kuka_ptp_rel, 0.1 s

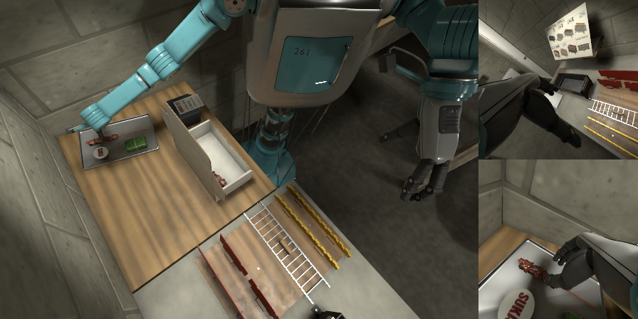R joints -2 42 37 49 -2 -84 124, 101 -754 72, 5 -20 -98, -97 -24 0, 32, tips 15 23 125, 21 70 125, 5 71 125. L joints 89 7 -55 85 45 -108 57, 535 25 518, 0 0 -100, -100 0 0, 96, tips 15 12 123, 21 -106 124, 4 -106 125. Torso joints 443. Base. Camera 716 -309 899, -48 10 -87, 9 99 6

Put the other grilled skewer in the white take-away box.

R: PTP_REL {A1 0.20, A2 0.06, A3 -0.11, A4 -0.27, A5 -0.04, A6 0.11, A7 0.01}
R: GRIP(32.3)
L: PTP_REL {A1 0.00, A2 -0.01, A3 -0.01, A4 -0.05, A5 -0.01, A6 0.03, A7 -0.02}
